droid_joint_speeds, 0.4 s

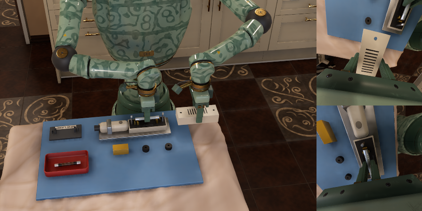R joints 64 17 -84 95 94 -108 22, 412 -34 847, 0 -1 -100, -100 2 0, 11. L joints 84 30 -93 91 110 -97 0, 496 136 917, -1 -1 -100, -100 2 1, 56. Torso joints 355. Base. Camera 1635 -178 1949, -75 11 -65, 15 99 0

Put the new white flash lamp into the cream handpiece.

[-0.01, 0.00, 0.00, -0.02, -0.02, 0.01, -0.02, 0.93, 0.00, 0.00, 0.00, 0.00, 0.00, 0.00, 0.00, 0.54, 0.000, 0.000, 0.000, 0.000]
